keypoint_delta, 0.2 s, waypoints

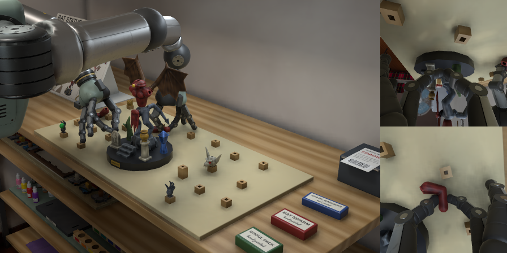R -73 604 1437, -16 98 11, 85 8 52, 10, tips 0 -16 145, 23 77 145, 0 12 146, -23 89 140. L -222 567 1346, 48 77 -41, 65 0 76, 0, tips 0 8 144, 23 -90 138, 0 -6 146, -23 -90 138. Base. Camera 638, 0 39 92, 100 0 0

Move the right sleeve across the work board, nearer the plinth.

R500500499509501506492499496t500515494i500500500m500479490r500500500 L501500500t500497499i500500500m500504499r500500500 B500500500
